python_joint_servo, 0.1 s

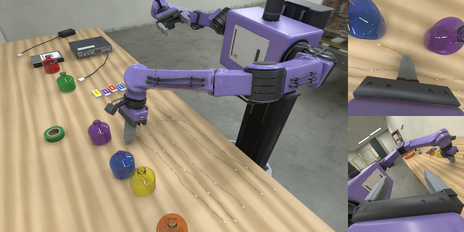R joints 145 109 49 131 141 75 -68, 346 -199 1103, 4 100 -7, 95 -6 -31, 94. L joints 101 17 70 65 68 86 37, 661 106 873, 26 7 -96, 24 -97 0, 0. Torso joints 662. Camera 750 636 1403, -33 -69 -64, -91 42 2
right.servo_j([2.531, 1.897, 0.860, 2.291, 2.453, 1.301, -1.192])
right.gripper.move(0.094)
left.servo_j([1.769, 0.301, 1.224, 1.141, 1.185, 1.495, 0.649])
left.gripper.move(0.000)
torso.move(0.662)

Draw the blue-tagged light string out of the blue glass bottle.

right.servo_j([2.531, 1.897, 0.860, 2.290, 2.454, 1.302, -1.194])
left.servo_j([1.727, 0.208, 1.233, 0.898, 1.309, 1.631, 0.411])
